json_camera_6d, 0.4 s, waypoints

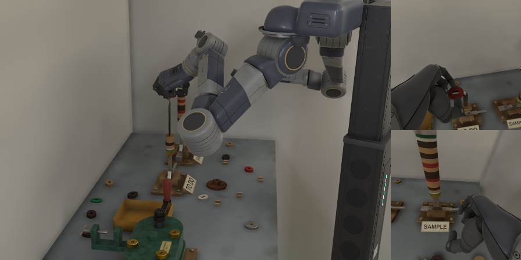R 59 -35 2000, -22 97 -13, -90 -15 42, 25, tips 16 19 107, 16 74 107, 6 44 74, -10 41 66, -21 39 59. L -74 -105 1644, -3 65 76, 100 -1 5, 14, tips 17 -27 107, 17 -65 108, 7 -45 63, -10 -43 56, -22 -41 51. Base. Camera 782, 1 -94 -34
{"right": {"position": [0.059, -0.035, 2.000], "rotation": [-0.383, -0.208, -0.900, -0.896, -0.153, 0.416], "gripper": 0.025, "thumb": [0.016, 0.019, 0.107], "index": [0.016, 0.074, 0.107], "middle": [0.006, 0.044, 0.074], "ring": [-0.010, 0.041, 0.066], "little": [-0.021, 0.039, 0.059]}, "left": {"position": [-0.074, -0.105, 1.644], "rotation": [-0.040, -0.764, 0.645, 0.999, -0.008, 0.053], "gripper": 0.014, "thumb": [0.017, -0.027, 0.107], "index": [0.017, -0.065, 0.108], "middle": [0.007, -0.045, 0.063], "ring": [-0.010, -0.043, 0.056], "little": [-0.022, -0.041, 0.051]}, "base": [0.000, 0.000, 0.000]}

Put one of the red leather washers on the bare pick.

{"right": {"position": [0.059, -0.035, 2.000], "rotation": [-0.382, -0.208, -0.900, -0.896, -0.154, 0.416], "gripper": 0.024, "thumb": [0.016, 0.018, 0.107], "index": [0.016, 0.074, 0.108], "middle": [0.007, 0.043, 0.074], "ring": [-0.010, 0.040, 0.065], "little": [-0.021, 0.039, 0.059]}, "left": {"position": [-0.081, -0.107, 1.670], "rotation": [-0.053, -0.768, 0.638, 0.998, -0.015, 0.065], "gripper": 0.000, "thumb": [0.016, -0.031, 0.104], "index": [0.018, -0.058, 0.104], "middle": [0.007, -0.045, 0.063], "ring": [-0.010, -0.042, 0.056], "little": [-0.021, -0.041, 0.051]}, "base": [0.000, 0.000, 0.000]}
